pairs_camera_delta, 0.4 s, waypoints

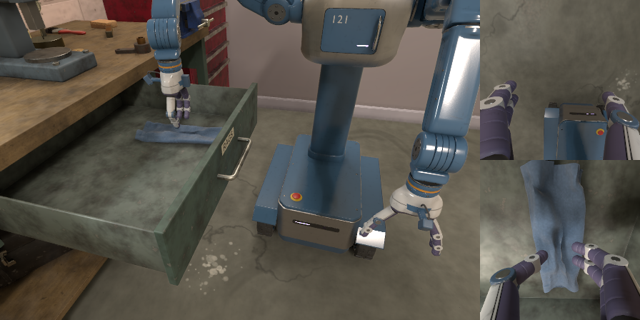R -177 -122 847, 3 79 61, 16 -60 78, 36, tips 0 -27 145, 12 26 146, -12 26 146. L 367 181 661, 1 83 55, -95 -16 25, 126, tips 0 75 145, 12 -74 147, -12 -74 147. Camera 1085, -3 -81 -59

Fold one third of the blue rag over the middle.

R: position x=-35 y=+19 z=+17 rotation rx=-0.6 ry=-1.7 rz=-1.3 grip=-6 thumb thumb_x=+0 thumb_y=+2 thumb_z=+0 index index_x=+0 index_y=-1 index_z=+0 middle middle_x=+0 middle_y=-1 middle_z=+0 | L: position x=+0 y=+0 z=+0 rotation rx=+0.0 ry=+0.0 rz=-0.1
